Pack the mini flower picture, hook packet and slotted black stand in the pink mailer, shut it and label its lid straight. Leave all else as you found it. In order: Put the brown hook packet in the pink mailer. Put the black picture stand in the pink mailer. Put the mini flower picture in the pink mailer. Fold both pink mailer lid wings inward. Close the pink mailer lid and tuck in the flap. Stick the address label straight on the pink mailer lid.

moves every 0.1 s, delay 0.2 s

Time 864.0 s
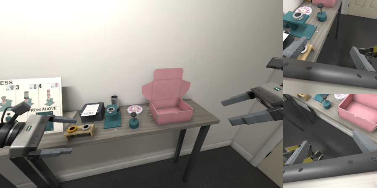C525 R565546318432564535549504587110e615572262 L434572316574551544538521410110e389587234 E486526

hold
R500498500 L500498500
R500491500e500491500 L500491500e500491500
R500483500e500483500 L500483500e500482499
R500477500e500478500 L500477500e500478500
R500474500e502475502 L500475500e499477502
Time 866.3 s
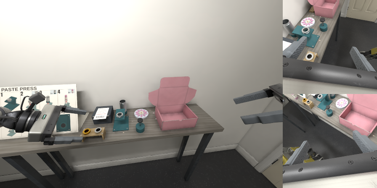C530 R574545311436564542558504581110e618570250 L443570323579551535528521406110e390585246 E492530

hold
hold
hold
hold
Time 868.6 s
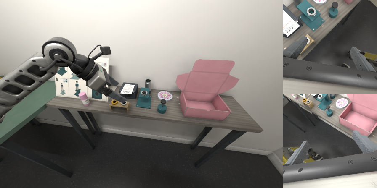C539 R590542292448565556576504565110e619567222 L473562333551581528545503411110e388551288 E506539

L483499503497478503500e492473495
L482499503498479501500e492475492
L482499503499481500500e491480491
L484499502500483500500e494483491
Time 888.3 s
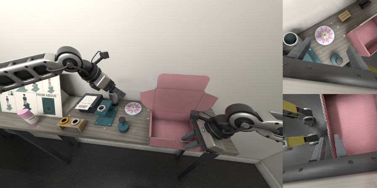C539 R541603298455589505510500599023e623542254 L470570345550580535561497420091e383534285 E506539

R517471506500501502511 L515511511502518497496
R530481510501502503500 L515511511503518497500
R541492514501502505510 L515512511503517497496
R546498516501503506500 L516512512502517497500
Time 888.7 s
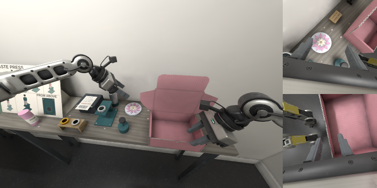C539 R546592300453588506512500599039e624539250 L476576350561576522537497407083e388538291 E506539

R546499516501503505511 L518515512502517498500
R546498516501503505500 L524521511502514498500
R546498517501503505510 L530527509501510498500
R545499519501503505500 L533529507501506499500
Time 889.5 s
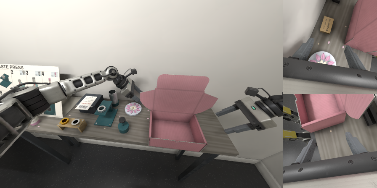C539 R585590317440579513521500598076e627537238 L498595359569572503504500400076e409551305 E506539

R511510547501502503500 L518515503
R505510548501502503500 L509508502
R501512546501503503500
R496515540501502502500
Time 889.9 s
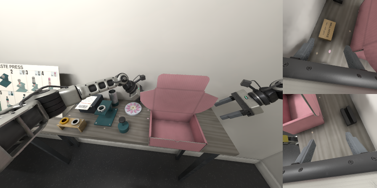C539 R593594339434574516524500597076e621542260 L508603360569572503505500400076e420556307 E506539

R490518532501501501500
R487517519500501500500
R488514509
R493509503
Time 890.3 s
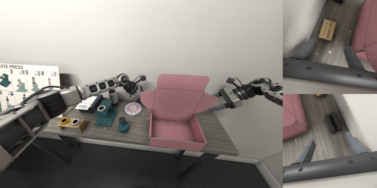C539 R590600352433572518526500597076e613546272 L508603360569572503505500400076e420556307 E506539

R497503501
hold
hold
R493507502 L507507501
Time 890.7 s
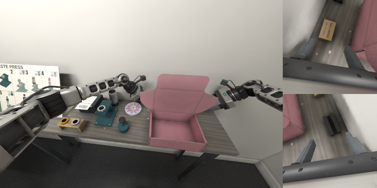C539 R587603354433572518526500597076e611548274 L508603360569572503505500400076e420556307 E506539

R486514504500499500500 L514513502
R482518506 L519518502500499500500
R483518507500499500500 L519518502
R484516505 L517516501500499500500
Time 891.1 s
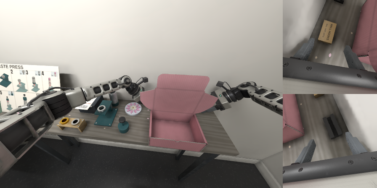C539 R582608355433572517525500597076e609550276 L513608361569572504505500400076e425558308 E506539

R487514504500499500500 L513514502
R490511503 L510511501
R492509502 L509510500
R494509501 L508509500
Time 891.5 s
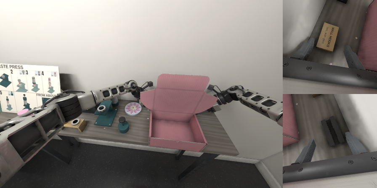C539 R576614357432572516524500597076e605554279 L520614362569572504506500400076e433561308 E506539

R494508502 L506508500
R496505501 L503504500
L501501501
R499501500
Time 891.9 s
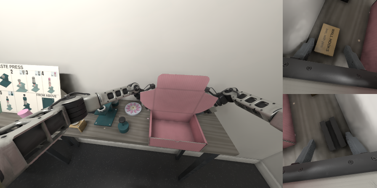C539 R574617358433572517524500597076e603555280 L522617362569572504506500400076e436562308 E506539

R499501500500500500460 L501500500500500500460
R499501500500500500460 L500500500500500500460
R499501500500500500460 L500501500500500500465
R500501500500500500480
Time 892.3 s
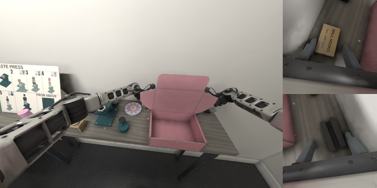C539 R574617358433572517524500597059e604555280 L523617362569572504506500400049e436563308 E506539

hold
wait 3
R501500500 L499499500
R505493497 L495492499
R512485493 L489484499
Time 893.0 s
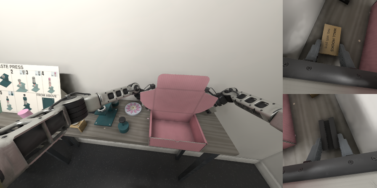C539 R574617358433572517524500597039e604555280 L522617362569572504506500400043e436563308 E506539

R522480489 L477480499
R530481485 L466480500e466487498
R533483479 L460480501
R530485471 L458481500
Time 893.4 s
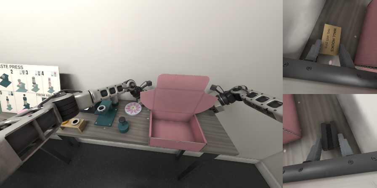C539 R581611354433572517524500597040e608552277 L515611361569572505506500400044e429560308 E506539

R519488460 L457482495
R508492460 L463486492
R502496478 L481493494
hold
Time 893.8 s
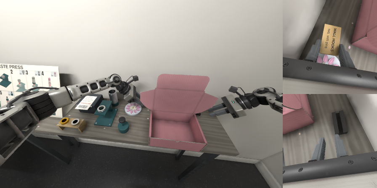C539 R592605340433572517524500597024e618548263 L496603360569572505507500400044e412555305 E506539

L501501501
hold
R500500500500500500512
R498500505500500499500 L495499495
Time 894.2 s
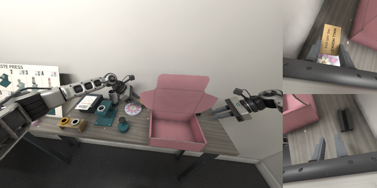C539 R592604337433572517524500597024e621547258 L494601359569572504506500400043e408554303 E506539

R494501514500501498526 L488497487
R490502521499501498500 L480494478
R489502524499501497514 L476491471
R488504525499502497500 L479488465500503500500
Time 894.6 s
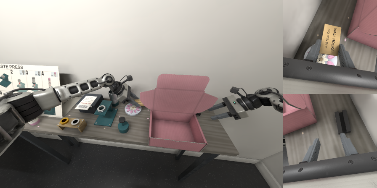C539 R590605341434573517525500597051e619547260 L490600355569572504506500400044e405554301 E506539

R487507524499502497500 L486485458500506500500
R487512519 L498484454499508500500
R486518513 L511483453499509500500
R487520508500500499500 L526485459500509500500
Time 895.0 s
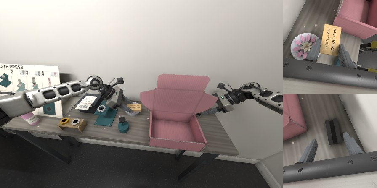C539 R584607351437576517527500596065e613549271 L483595339569572501501500400044e391550292 E506539

R488517505501500499503 L538490469500507500500
R491514503 L547496479e525500523
R492512502500500500460 L551500488e534500527
R495507502500501500460 L552502493
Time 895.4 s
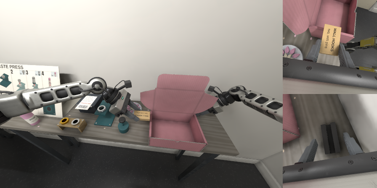C539 R578616354438576517526500596068e608553276 L498589322569572493490500401043e395549296 E506539

R497503501500501500467 L552502495500500499500
L552502494
L552503494
R502496498 L551504495
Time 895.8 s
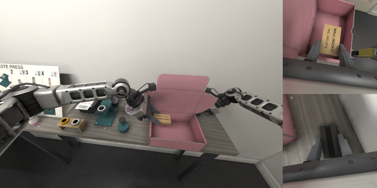C539 R577617355438576518527500596039e608554276 L519590320569572493490500401043e408550304 E506539

R507489496 L550506496
R513482492 L537516497
R519479487 L519528498
R521479479 L506535500
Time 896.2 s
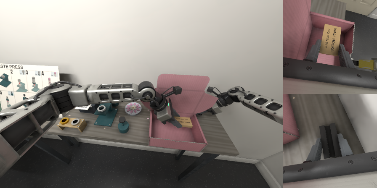C539 R579614353438577518527500596039e609553275 L541593317569572492489500401043e429552311 E506539

R520481471 L501537500
R515485464500499500500 L500534500
R507488458 L500527500
R501487456499497501500 L500520501e503506498
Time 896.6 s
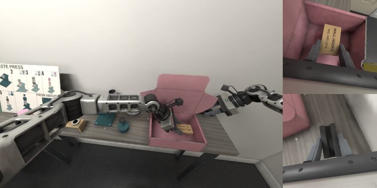C539 R588606343438577518527499596039e617548265 L544608317569572493490500401043e435560309 E506539

R496484458499495501500 L499514500500500500513
R493481462500493500500 L499508500
R491479466500491500500
R491480472500491501500
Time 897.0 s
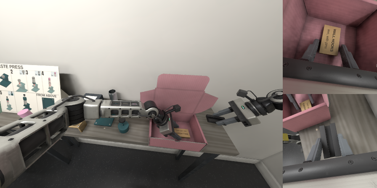C539 R588598323438577514521499598039e625541244 L544616317569572493490500401056e436564308 E506539

R493485480499493501500
R496491489499496500500 L500494501
R498497496500498500500 L500486501
L500475500
